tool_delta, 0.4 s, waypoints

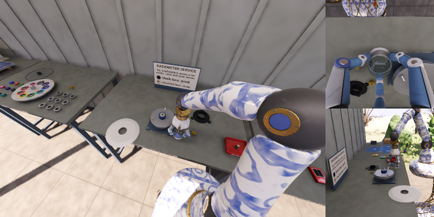R 94 589 345, 1 100 0, -69 1 73, 48, tips 0 -32 146, 29 16 146, -28 16 146. Base. Head 17 48. Camera 672, 0 74 67, 100 0 0

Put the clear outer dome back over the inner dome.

R490587443500500500485t500508498i488494496m510494496 B500500500 E499500
